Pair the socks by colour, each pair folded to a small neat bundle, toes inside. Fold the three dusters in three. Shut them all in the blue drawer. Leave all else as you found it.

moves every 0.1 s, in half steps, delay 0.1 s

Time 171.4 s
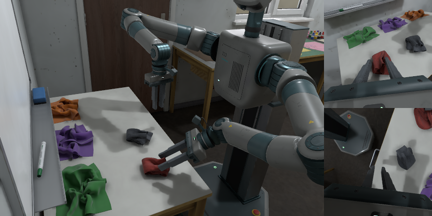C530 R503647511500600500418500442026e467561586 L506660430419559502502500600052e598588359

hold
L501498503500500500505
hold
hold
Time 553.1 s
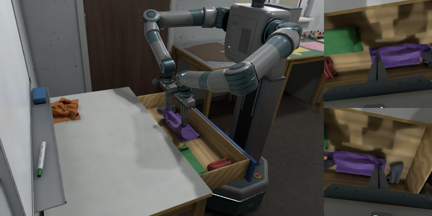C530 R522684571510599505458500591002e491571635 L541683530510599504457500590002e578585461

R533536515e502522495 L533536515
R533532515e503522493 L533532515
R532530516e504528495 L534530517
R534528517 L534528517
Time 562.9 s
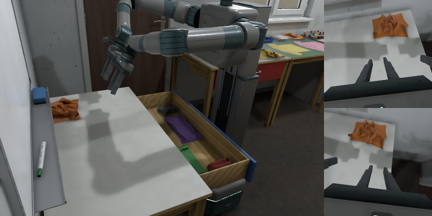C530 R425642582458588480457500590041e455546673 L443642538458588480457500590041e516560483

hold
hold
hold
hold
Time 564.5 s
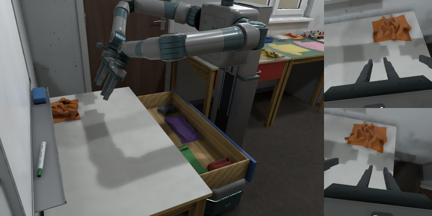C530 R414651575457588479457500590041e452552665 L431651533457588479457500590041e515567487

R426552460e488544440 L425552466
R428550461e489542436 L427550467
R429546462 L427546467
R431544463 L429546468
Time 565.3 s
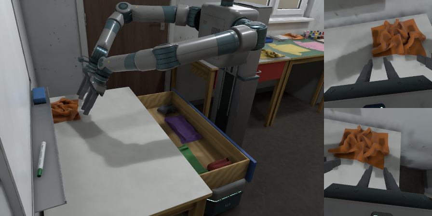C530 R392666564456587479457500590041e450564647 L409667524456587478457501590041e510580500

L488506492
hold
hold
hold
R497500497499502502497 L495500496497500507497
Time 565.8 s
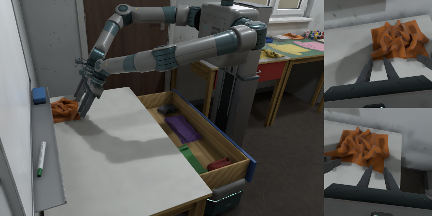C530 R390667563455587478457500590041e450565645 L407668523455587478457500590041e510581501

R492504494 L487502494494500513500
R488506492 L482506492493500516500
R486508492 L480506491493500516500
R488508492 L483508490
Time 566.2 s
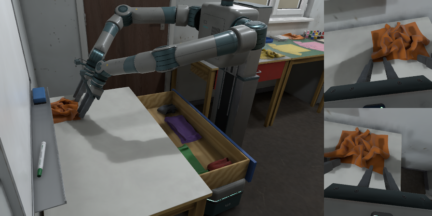C530 R388668562455587478457500591038e450567644 L405668522450583476457500590038e510583502

R493510492 L486506492
R494508495 L490506493
R497506497 L495506496
L499506497
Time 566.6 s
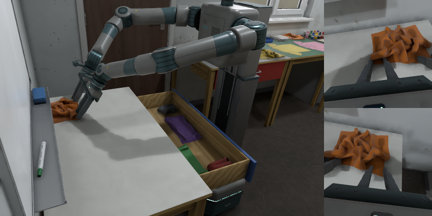C530 R386670561455586478457500590038e450568642 L402670521447581474457500590038e510585503

hold
hold
hold
R502504501501500498492 L503506499500500500492
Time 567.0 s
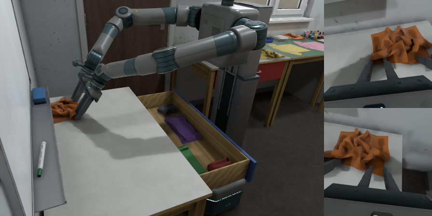C530 R386670561454586478457500590038e450569642 L402670521447581474457500590038e510585504

R502504501501500498490 L505506498500500500490
L507506499500500500495
R503504499500500500490 L509506500500500500490
R504504500500500500490 L509506500501500498494
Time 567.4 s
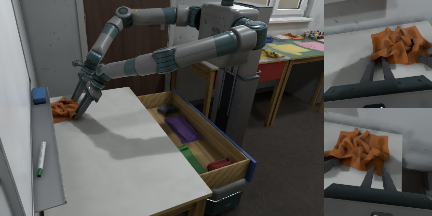C530 R386670561455587478457500590019e450569641 L402670521446580474457500590019e510585503

R504504500500500500497 L511506500501500498497
L512506503
R505504502500500500494 L512506503501500498494
L512504503
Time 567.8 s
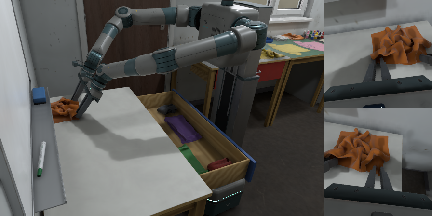C530 R386670561455586478457500590010e450569642 L403670521446581475457500590010e510585502

R505504502500500500497 L511504500501500498497
L513504501
R505504502503500499504
hold
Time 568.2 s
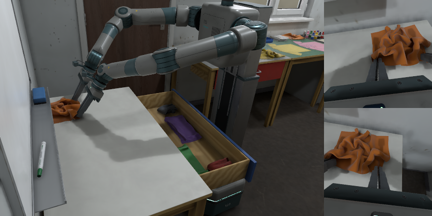C530 R386670561454586478457500590004e450568642 L404670522446581475457500590005e510584501

hold
R504504502501500498497
L506506501
R504504502500500500500
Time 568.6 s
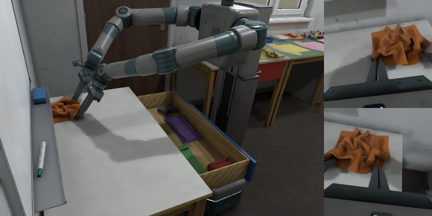C530 R386670561455587478457500590003e450568642 L404670522446581475457500590005e510584501

hold
hold
hold
hold
L506506501
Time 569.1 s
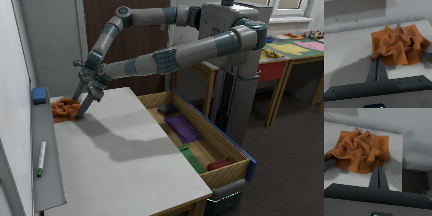C530 R386670561454586478457500590003e450568642 L404670522446581475457500590005e510584501

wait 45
R505460504 L513462499505500489500e495470496
R507416508 L521418496510500478500e492440488
R507376508502500496500 L524378491511500474500e494418480
R514362508503500493500 L529362489511500474495e499414478
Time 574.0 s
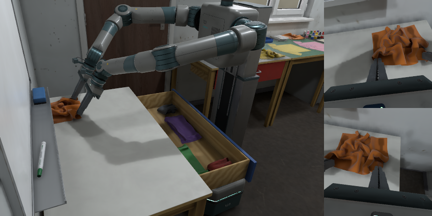C530 R387661562455586478457500590003e450562645 L406661521453585477457500590003e510577499

R516362507506500487500 L532362483510500478500e502422477
R516368507509500484500e506426501 L531366481510502483500e506424472
R515374505510500483500e509430495 L530372478509500484500e510428478
R515376505508500482500e509436491 L529374476507500485500
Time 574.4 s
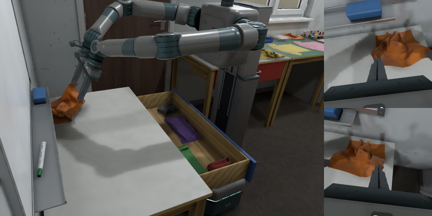C530 R388640563461590482457500590003e451549648 L410640518462591482457500590002e511564493

R516378503507500484500 L529376474507500485500
R516378503507500485500 L530378472506500487500
R514376502507500485500 L530378472506500487500
R514378502506500487500 L529378469506500487500
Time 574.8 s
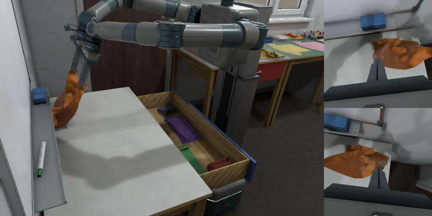C530 R390621564469594485457500591003e453539647 L414621514469594485457500590002e514553490

R513382499506498487500 L527384468506500487500e511442500
R513392501507498490500 L526392470505500489500e506444505
R511410500506500492500 L524410476504500491500
R509430500505500494500 L520430480503500493500
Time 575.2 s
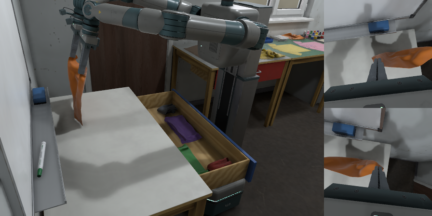C530 R392603564475596488457500590003e455532645 L418603510475596488457500590002e515543489

R507456499 L512454488
R505476498501500498500
L503490497
hold
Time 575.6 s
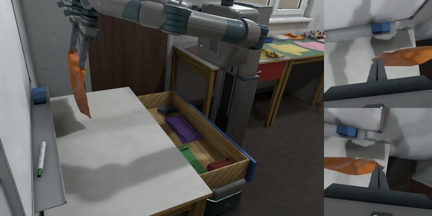C530 R392598564477597489457500590003e455530643 L419598508477597489457500590002e516541489

hold
hold
hold
hold
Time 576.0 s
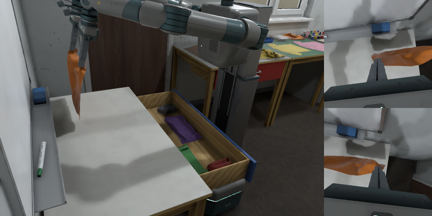C530 R392598564477597489457500590003e455530643 L419598508477597489457500590002e516541489

hold
L504498500
hold
hold
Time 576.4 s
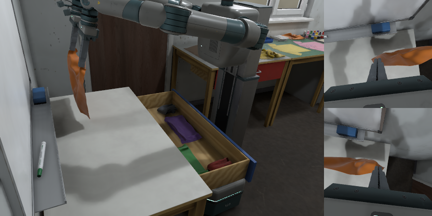C530 R392598564477597489457500590003e455530643 L419598508477597489457500590002e516541489

hold
hold
hold
hold
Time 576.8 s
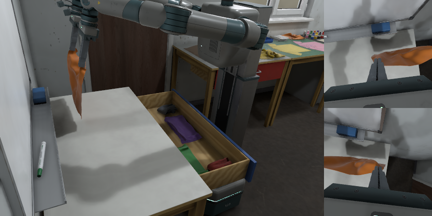C530 R392598564477597489457500590003e455530643 L419598508477597489457500590002e516541489

hold
hold
hold
hold
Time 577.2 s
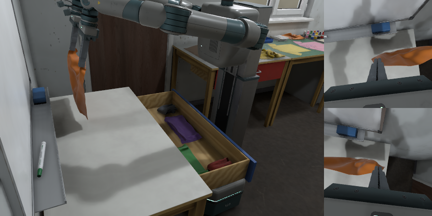C530 R392598564477597489457500590003e455530643 L419598508477597489457500590002e516541489

hold
hold
hold
hold
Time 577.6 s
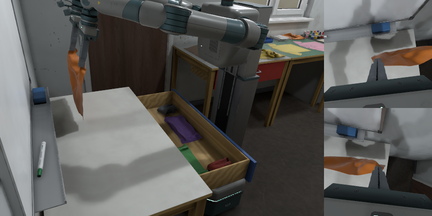C530 R392598564477597489457500590003e455530643 L419598508477597489457500590002e516541489

hold
hold
hold
hold
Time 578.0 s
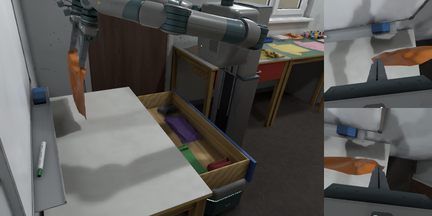C530 R392598564477597489457500590003e455530643 L419598508477597489457500590002e516541489

hold
hold
hold
hold
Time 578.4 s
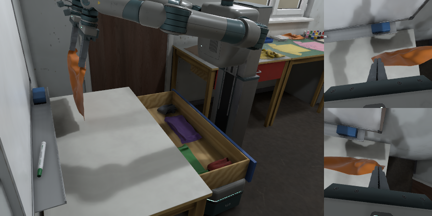C530 R392598564477597489457500590003e455530643 L419598508477597489457500590002e516541489

hold
hold
hold
hold
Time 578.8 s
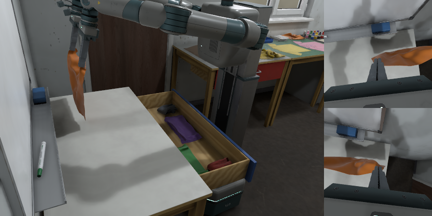C530 R392598564477597489457500590003e455530643 L419598508477597489457500590002e516541489

hold
hold
hold
hold
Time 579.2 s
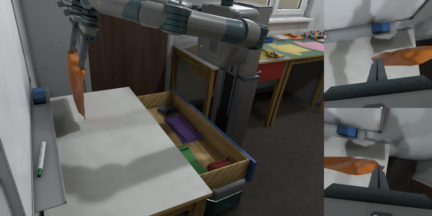C530 R392598564477597489457500590003e455530643 L419598508477597489457500590002e516541489

R508536501502500496500 L514520493502500496500
R515576505502500495500 L525544489502500495500
R525614507503500493500 L535570485503500493500
R533626510503500493500e487554505 L544582489503500493500
R548610519 L560578503e522540451
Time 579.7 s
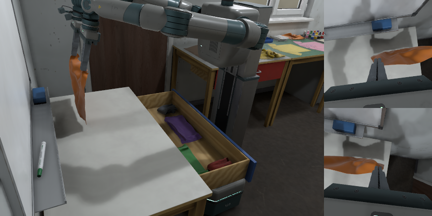C530 R394610565479597490457500590003e453536644 L422605507479597490457500590002e517546485

R566588529 L576568521e528526447
R582564537 L594560535
R590554543 L603556544
R590552543 L605560545
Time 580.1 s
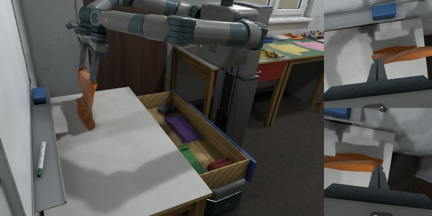C530 R404625569480598491457500590003e453538652 L433617510480598490457500590002e523549475

R587558541500500500500 L603564544
R581562539498500504500 L599568544501500503500e526530461
R580564536498500505500 L595570543500500504500e524528467
R578564535495500506500 L591572541497500507500
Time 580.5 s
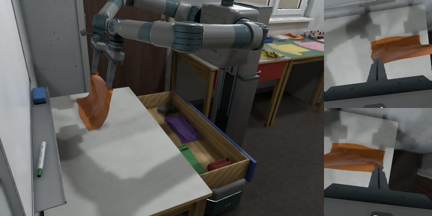C530 R417634576479597491457500590003e454540661 L449627517479597490457500590002e528553468

R577564534494500508500 L589574540496502509500
R573564533493500510500 L584576538496502509500
R569566531495500511500e499532526 L578576535495500511500
R566566529494500513500 L573578533494500513500
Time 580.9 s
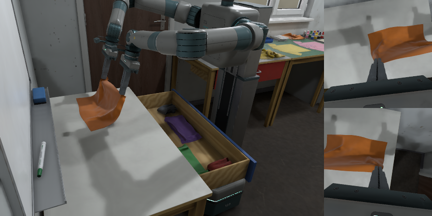C530 R429645581474596488457500590003e454545667 L462639523474596488457500590002e530559465

R564564529494500513500 L571580532493500515500
R563564526493500515500 L566580529493500515500
R558562526493500516500e501586533 L562578528493500516500
R555560525492500518500 L557576525493500516500e494566513
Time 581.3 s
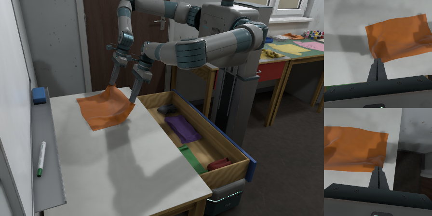C530 R438655586467593485457500590003e454554671 L473652528467593484457500590002e530568465

R553558524489500519500 L553574524492500518500e492566518
R547552521490500517500 L547566523492500518500
R545546518493500516500 L542560519493500516500
R537536515495500511500 L531548514
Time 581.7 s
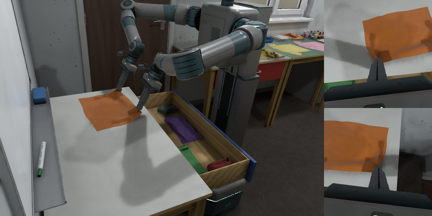C530 R446665590458589480457500590003e455567676 L481664532458589480457500590002e529579468

R530528511 L523536508
R519518506
L510512502
hold
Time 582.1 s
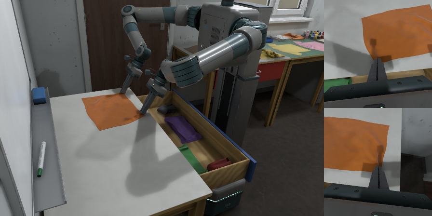C530 R450670592455587479457500590003e455572676 L484669533455586478457500590002e529584469

hold
hold
R502498501500500500510 L505506498501502498510
R500498504500500500512e505510509 L507506494501500498515
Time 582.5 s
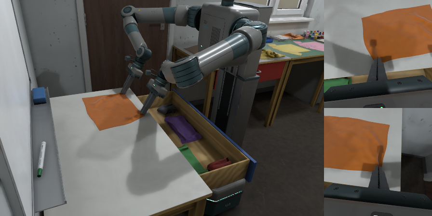C530 R451670592455587479457500590012e455572676 L484669534455586478457500590012e529584469

R499498506 L507502490
R499498508500500500507 L508500486500500500509
R498500510 L508500486
R498500510500500500507 L509500484500500500508
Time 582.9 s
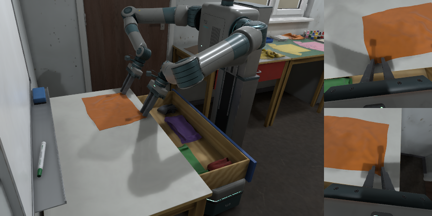C530 R450670593455587479457500590022e456573679 L485670532455586478457500590025e530584468

R497500512 L510500483
R498500510500500500508 L507500484500500500509
R498500510 L507500485
L505500489
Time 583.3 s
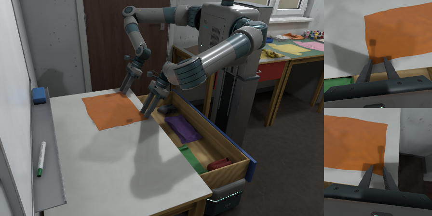C530 R449670595455587478457500590036e457573681 L486670530455586478457500590042e532584466

hold
hold
R499500502
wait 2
R501484503 L502484495e501484494
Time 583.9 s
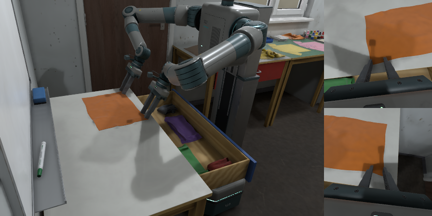C530 R449670595455587478457500590036e457573682 L486670529455586479457500590042e532584465

R501468503 L502468495e499472493
R501452503 L502452495e498458490
R501444503 L504444495
R499446497500498500500 L505450494501498498500
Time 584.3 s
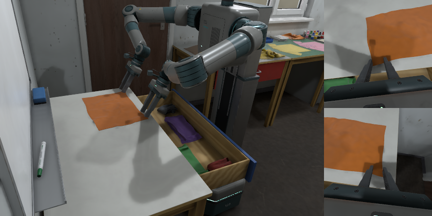C530 R449665596455587479457500590037e457569683 L487665529455587479457500590042e532579464

R496454489501494498500 L506458492502494496500
R488460477502488496500e495460491 L507468490502490495500
R484462467505484494500 L505470489503484493500
R477464454506478492500 L506472487506478492500
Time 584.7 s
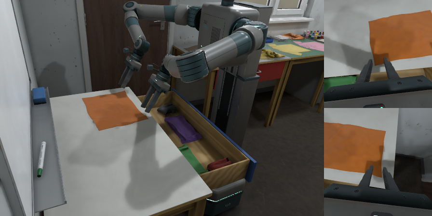C530 R448658594457587477454500589037e457563683 L487659527457588478454500589042e532574463

R474466447507472490503 L507474485507472490500
R469468438508468488500 L507476485508468488500
R466468430510464487503e485444441 L507478485510464487500
R464468423510462487500e484442427 L505480485510462487500
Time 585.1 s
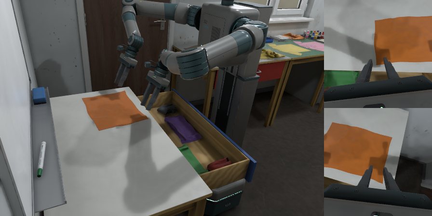C530 R443654585466591475441500581042e455555677 L488655525466591475441500581042e532572463

R462470417513460486500 L506480483513458486500
R463472416513458486500 L507482484513458486500
R466476415512456488500 L507484485514456489500e505492494
R470478414511456490500 L506486487514456489500e509500491
